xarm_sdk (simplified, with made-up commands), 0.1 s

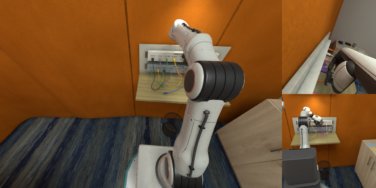R 705 -165 1041, 27 -12 -95, -11 -99 9, 0, tips 24 55 154, 27 78 155, 9 63 97, -14 57 86, -30 56 78. Base. Camera 21 161 1418, 67 4 -74, 7 -100 0
arm.set_servo_cartesian([705.4, -165.0, 1041.3, 174.6, -16.5, -4.6])
arm.set_gripper_position(0)
arm.move_thumb(23.8, 55.1, 153.8)
arm.move_index(26.6, 77.7, 155.2)
arm.move_middle(9.2, 62.5, 97.4)
arm.move_ring(-14.1, 56.8, 86.3)
arm.move_little(-30.5, 56.4, 77.8)
base.move(0.0, 0.0, 0.0)

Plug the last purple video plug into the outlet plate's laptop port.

arm.set_servo_cartesian([703.6, -164.9, 1043.2, 174.6, -16.4, -4.7])
arm.set_gripper_position(43)
arm.move_thumb(24.8, 46.1, 154.8)
arm.move_index(25.6, 85.7, 156.7)
arm.move_middle(9.2, 64.5, 102.3)
arm.move_ring(-14.3, 56.8, 92.6)
arm.move_little(-30.0, 55.9, 83.8)
base.move(-0.1, 0.0, 0.0)
